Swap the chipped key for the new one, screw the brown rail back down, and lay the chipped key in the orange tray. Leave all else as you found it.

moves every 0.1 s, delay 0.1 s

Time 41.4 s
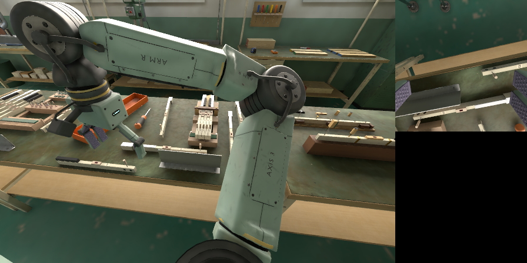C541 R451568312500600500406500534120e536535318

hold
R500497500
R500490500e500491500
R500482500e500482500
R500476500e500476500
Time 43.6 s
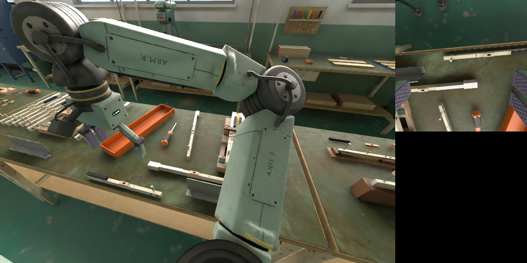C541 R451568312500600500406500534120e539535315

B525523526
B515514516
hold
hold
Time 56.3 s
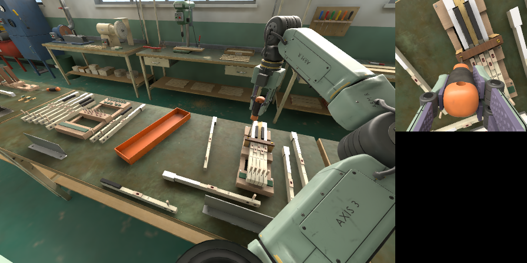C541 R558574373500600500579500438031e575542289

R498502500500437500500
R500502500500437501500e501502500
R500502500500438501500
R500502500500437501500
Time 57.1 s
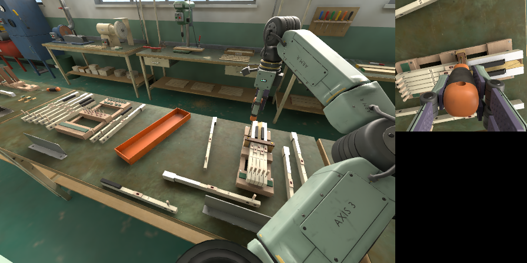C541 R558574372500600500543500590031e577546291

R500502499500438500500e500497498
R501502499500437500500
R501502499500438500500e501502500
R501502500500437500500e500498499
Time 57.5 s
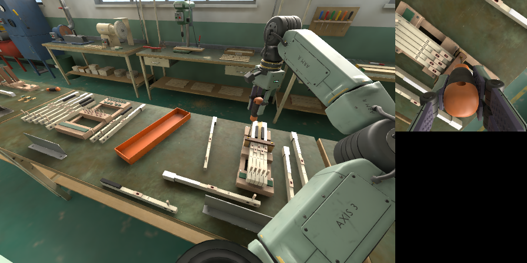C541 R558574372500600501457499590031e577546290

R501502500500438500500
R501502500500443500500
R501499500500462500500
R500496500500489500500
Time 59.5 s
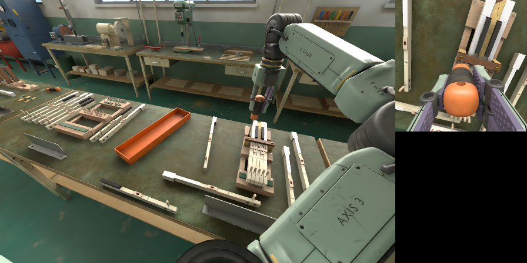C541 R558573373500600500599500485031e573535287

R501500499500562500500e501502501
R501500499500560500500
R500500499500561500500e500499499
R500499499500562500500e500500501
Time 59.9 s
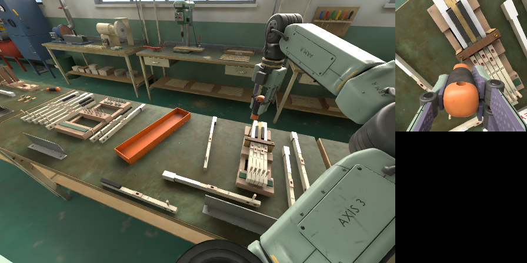C541 R559573372500600501551500414031e573535286

R501500500499562501500e501503501
R502501500499557501500
R500503499500536500500
R499505499
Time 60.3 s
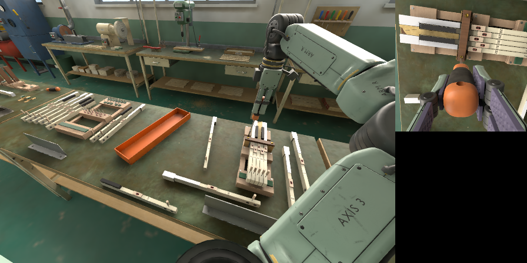C541 R559573372499600500471500404031e573535286

R500504500500502500500
hold
R500502500500500500500
hold
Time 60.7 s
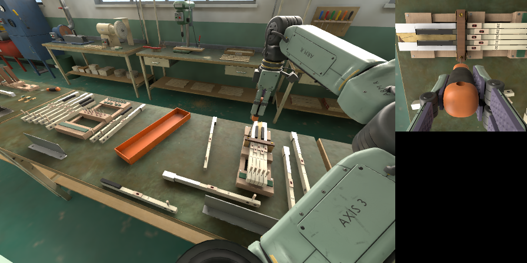C541 R559574372500600500466500406031e573534286

hold
R500502501500475500500
R500502501500450500500
R500502501500438500500
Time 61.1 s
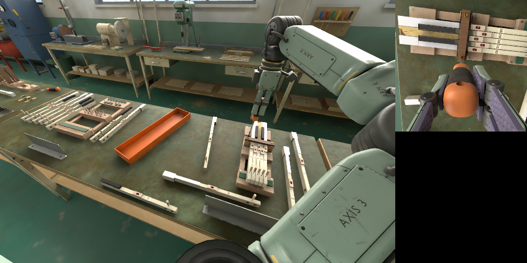C541 R559574372500600500487500401031e573535286

R499502501500437500500
R499502501500437500500
R500502501500437501500
R500502501500437501500
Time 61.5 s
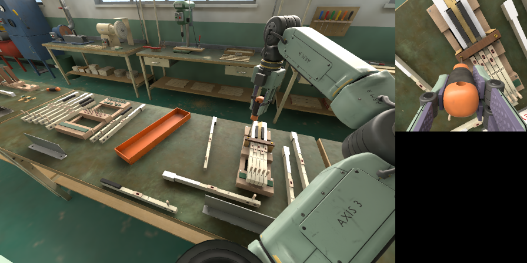C541 R558574373501600500569500427031e575540288

R500502501500436501500
R498502500500437500500
R498502500500438500500
R498502500500436500500e501504501
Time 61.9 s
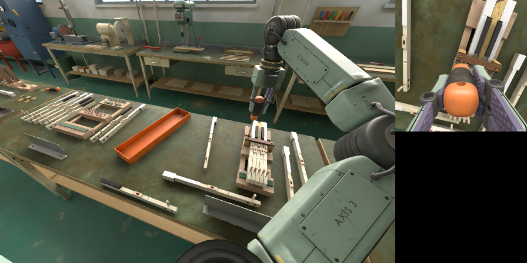C541 R558574373500600500600500508031e576544290

R500502499500438501500
R500502499500438501500
R501502499500437501500e501499498
R499502499500436500500
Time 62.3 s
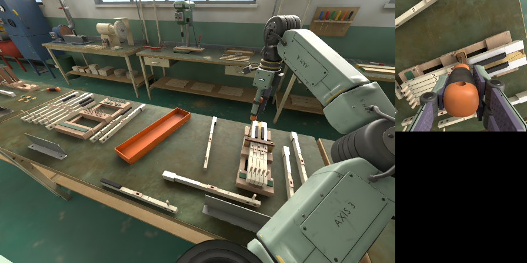C541 R558574372500600500556500583031e576547291

R500502499500437500500
R501502499500437500500e500498499
R501502499500438500500
R501502499500439500500
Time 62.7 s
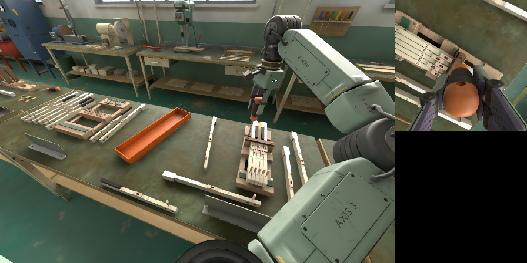C541 R558574372499600500470500595031e577546290

R501502500500438500500e500500500
R501502500500437500500e500496497
R501502500500442500500
R501499500500463500500
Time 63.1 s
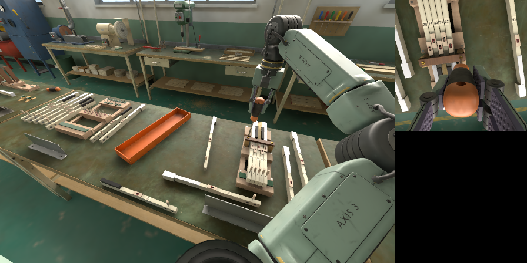C541 R558574372500600500407500537031e577545290

R500496500500488500500
R500495500500521500500
R499497500500546500500
R499500501500558500500
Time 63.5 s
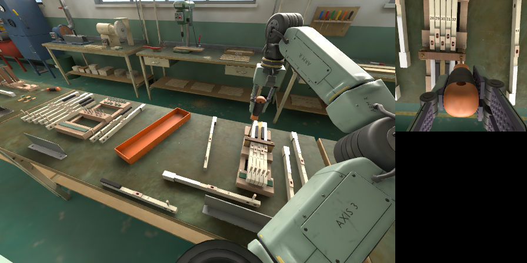C541 R558572372500600500407500537031e576545290

R499500501500561500500
R499499500500562500500
R499499501500561500500
R500500501500561500500
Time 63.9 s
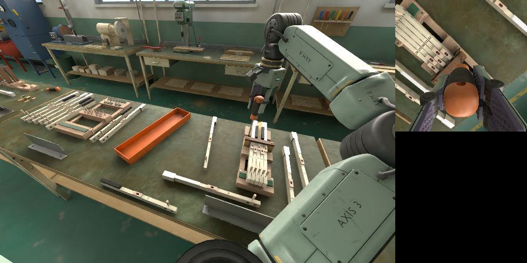C541 R558572372500600500469500595031e575541288

R500500501500560500500
R500499501500561500500
R500499502500561500500
R500500501500562500500e499498500
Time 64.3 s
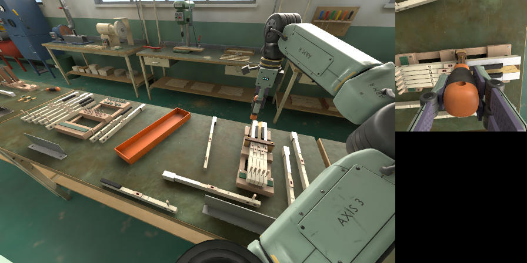C541 R558572372500600500552500585031e573536287

R501500501500562500500
R501500501500561500500e501502500
R502499500500562500500e501502500
R501500500500561500500
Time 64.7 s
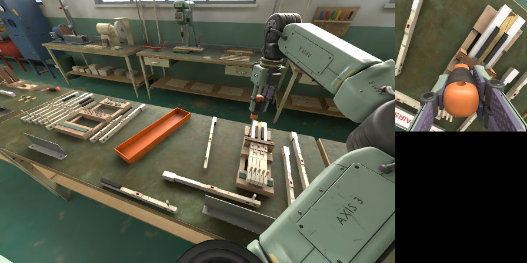C541 R558573373500600500599500514031e573535287

R502500500500561500500e501501499
R501499500500561500500
R501500499500561500500e500499498
R501499498500561500500e502503500
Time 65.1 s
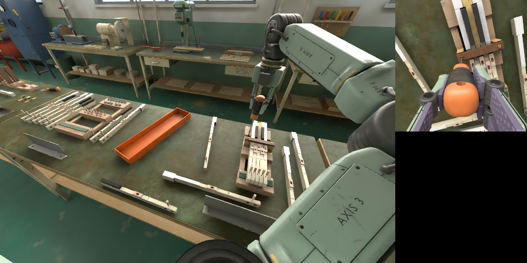C541 R559573373500600500574500433031e573535287

R500500498500562500500e502503500
R500500499500560500500e500500500
R500500499500557500500e501501500
R500503499500537500500
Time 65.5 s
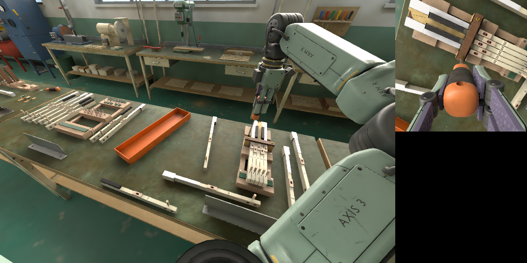C541 R559572372500600500495500400031e573535286

R500506500500514500500
R499505500
hold
hold
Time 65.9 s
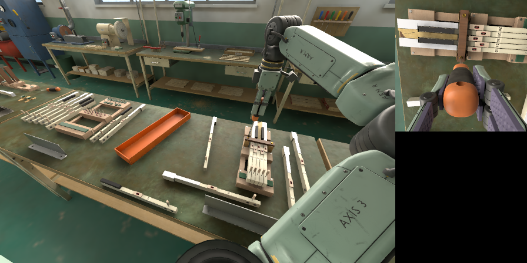C541 R559574372501600501473501404031e574536286

hold
R501502501500475501500
R501502501500450501500
R500502501500439500500
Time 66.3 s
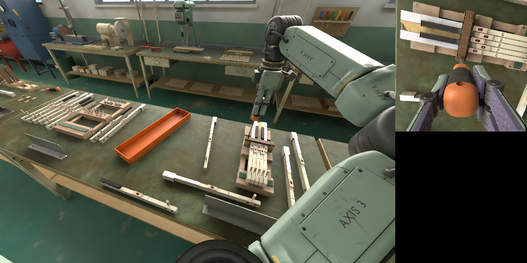C541 R559574372500600500495500400031e574537286

R499502502500436500500
R499502501500436500500
R499502501500437500500
R500502501500437501500
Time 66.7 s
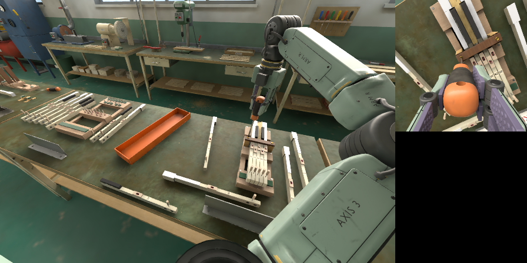C541 R558574373500600500575500433031e575542289

R499502500500437500500
R498502500500436500500
R498502500500436500500e500502501
R499502499500437500500
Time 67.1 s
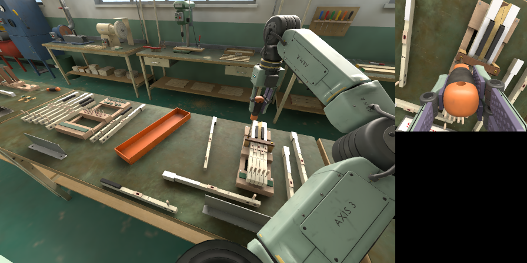C541 R558574373500600500599499516031e576546291

R499502499500437500500
R499502499500437500500e501499499
R499502500499438500500
R500502500499437500500
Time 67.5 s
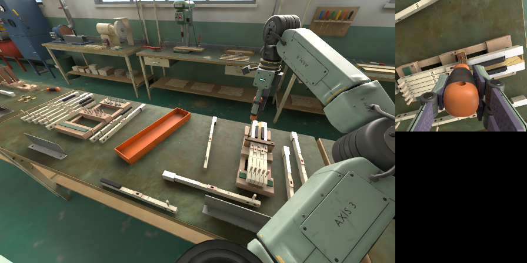C541 R557574372500600501549499587031e576546290

R500502500499437500500e500499498
R502502499500438501500
R502502499500438501500
R501502499500437500500e501499497
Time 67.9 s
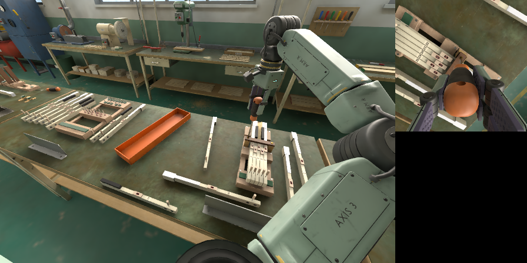C541 R558574372500600500463500593031e577546290

R501502500500438500500e500495496
R502502499501438500500
R502501500500442500500
R501499501500461500500
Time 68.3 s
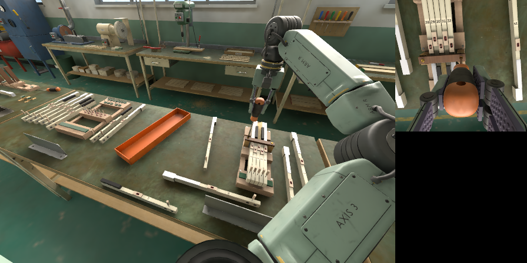C541 R558574371500600500404500529031e577546290

R500496501500489500500
R500495501500522500500
R499496499501547500500
R499499500500558500500
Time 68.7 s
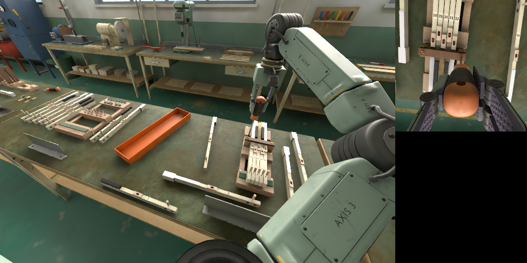C541 R558572372500600500404500529031e576546291

R498500500500561500500
R498500501500560500500
R499500500500561500500
R500499501500562500500
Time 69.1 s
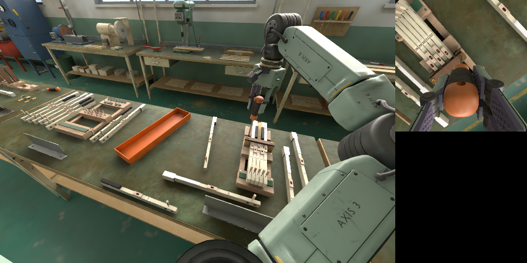C541 R557573372500600500461500592031e576542289

R501499501500561501500
R501500501500562501500
R500500501500561500500
R500500501500560500500
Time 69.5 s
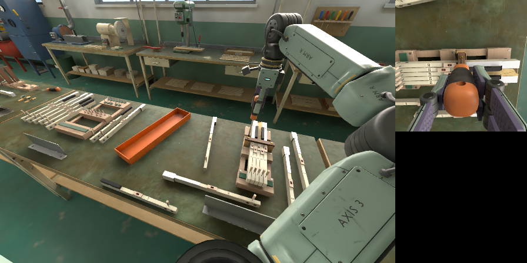C541 R558573372499600500547500588031e574538287

R500499501500560500500e498498501
R501499501500560500500e500502502
R501500501500562500500
R501500500500562500500e500499499
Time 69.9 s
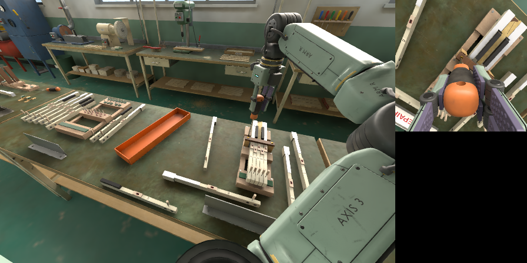C541 R558572373500600500598500522031e573536287

R501499499500561500500
R503501499500562501500e502503501
R502499500500562500500e500501501
R501500501499562500500e499500499
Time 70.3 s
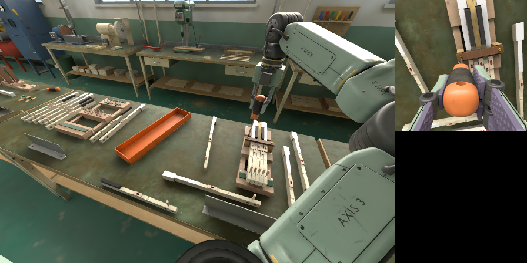C541 R559572372500600501578501438031e573535286

R500499500499560500500e498497500
R500500498500561500500e502502499
R500501498500556500500
R500503499500538500500
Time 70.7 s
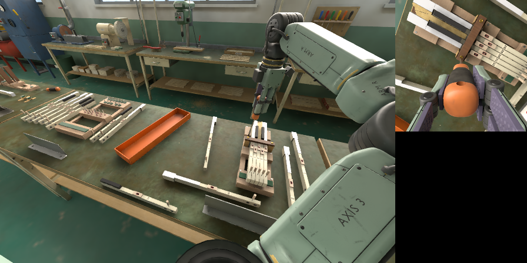C541 R559572372500600500504500400031e573535286

R500505500
R500505500500502500500
hold
hold
R500502501500475500500
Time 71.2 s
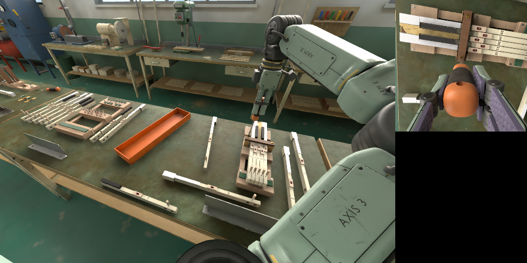C541 R559573372500600500481500402031e573534286

R500502501500450500500
R499502501500438500500
R500502502500437501500
R500502502500437501500
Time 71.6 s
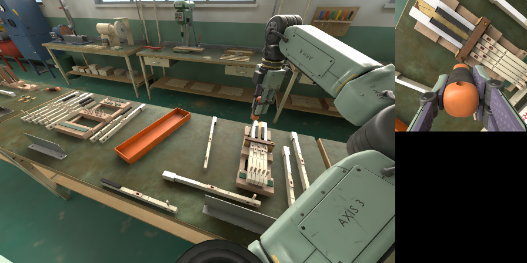C541 R559573372500600500535500406031e574538287

R500502501500436501500
R498502499501437500500
R498502501500437500500
R498502500500438500500
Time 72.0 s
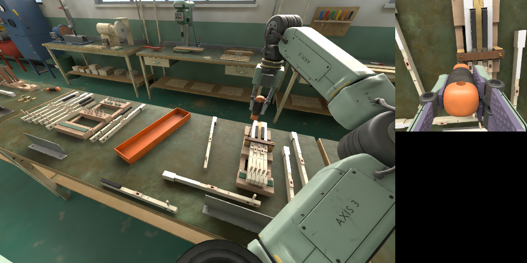C541 R558573373500600500595500469031e575542289

R500502500500436501500
R500502500500437501500e502503499
R499502499500438500500
R499502499500438500500
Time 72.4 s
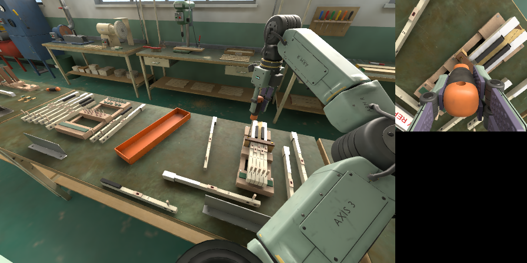C541 R558573373500600500584500554031e576545291

R499502499500436500500e501500498
R499502498500438500500
R500502499500438500500
R501502498500438500500e501499498
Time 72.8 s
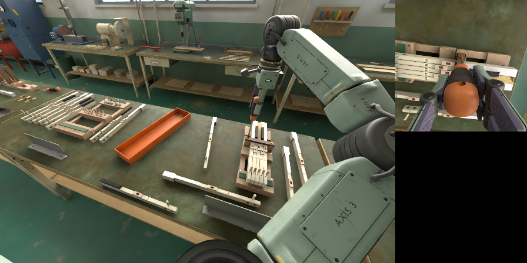C541 R557574372500600501510499599031e577546290

R503502499500438501500e500496497
R501502499500437500500
R502502500500437500500e500500502
R502502500500438500500e500497499
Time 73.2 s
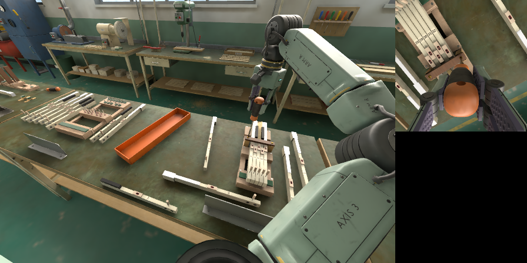C541 R558573372500600501429499571031e577546290

R501501500500442500500
R501499501500463500500
R500496501500488500500
R499495501500521500500
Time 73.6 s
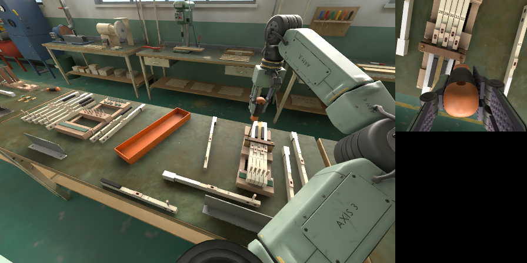C541 R558573371500600500400500503031e577546290

R498497499501546499500
R499499500500559500500
R499500500500562500500
R499500501500561500500
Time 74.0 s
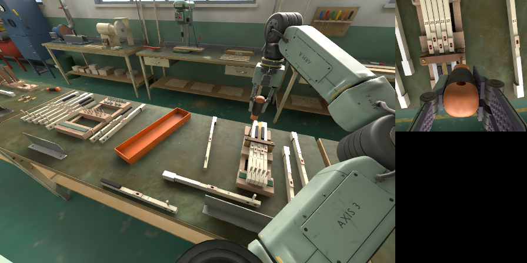C541 R558572372500600500415500553031e576543289

R499499501500562500500
R501499501500562501500e498493498
R501500501500560501500
R500500501500560500500
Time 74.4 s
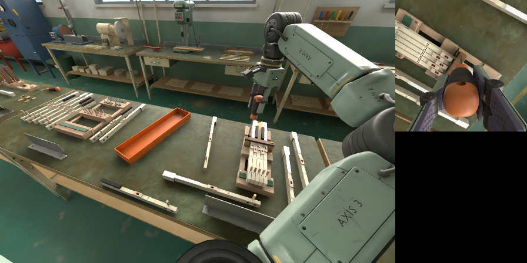C541 R558572372500600500487500599031e574539288

R500499501500561500500
R500499502500562500500e497494499
R501500501500562500500e498498500
R501500501500561500500e499500501
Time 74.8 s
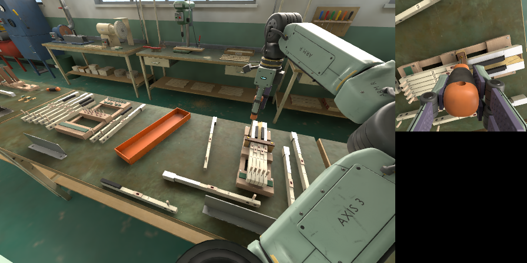C541 R558572373500600500568500574031e573536287

R501499500500560500500e500501501
R501499500500561500500
R501500500500560500500e500500500
R501500500500561500500
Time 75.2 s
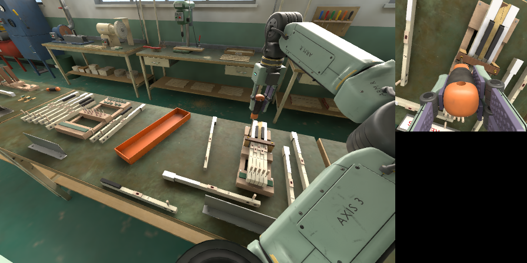C541 R558572373500600500600500494031e573535287

R501501499500560500500e500499499
R501499499500561500500e501501500
R502499498500561501500e503503501
R502500500499561501500e501502501
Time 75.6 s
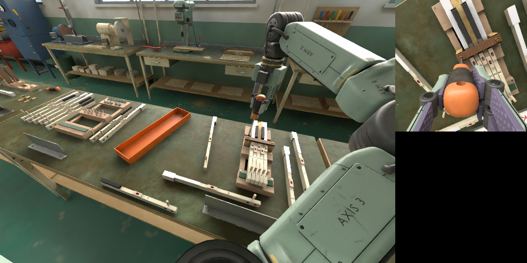C541 R559572373500600501559500420031e573535286

R500501500499557500500e501503501
R498503499500536499500
R499506499
R500504500500502500500
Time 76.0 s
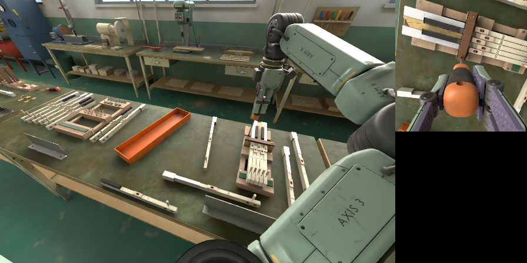C541 R559573372500600500489500401031e573536286

hold
hold
hold
R501502501500476501500
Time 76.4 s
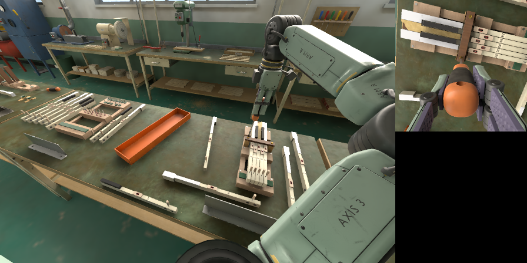C541 R559573372500600500487500401031e574536287

R501502501500451501500
R499502502500438500500
R499502502500438500500
R498502501500437500500
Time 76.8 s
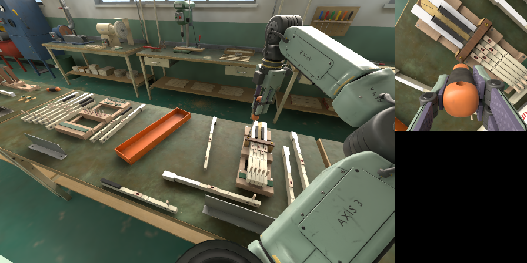C541 R559573373500600500540500408031e574539288

R499502501500438501500
R499502500500438501500
R499502500500438501500
R499502500500439501500
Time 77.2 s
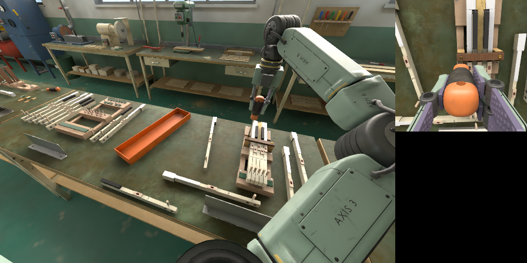C541 R558573373500600500596500474031e575544290

R498502499500438500500e501502500
R498502499500437500500
R500502499500438501500
R501502499500437501500e501499498
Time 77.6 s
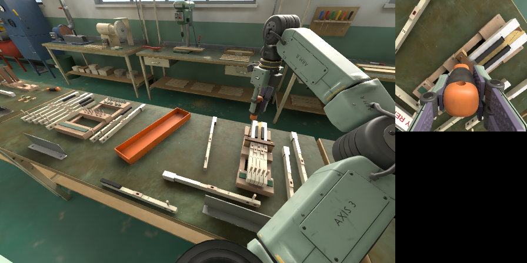C541 R558573373501600501583499556031e576545291

R499502498500437500500
R500502499500439500500
R501502499500437500500e501500499
R501502498500438500500e501496497
